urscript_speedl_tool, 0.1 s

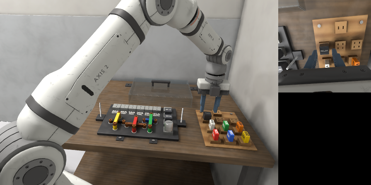R 282 394 682, 0 100 0, 99 0 -11, 41. Base. Camera 458, 0 43 90, 100 -1 0

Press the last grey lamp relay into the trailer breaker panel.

speedl(in_tool([0.002, -0.001, 0.047, 0.02, -0.04, 0.04]), a=5)
rq_move(161)
set_base([0.000, 0.000, 0.00])
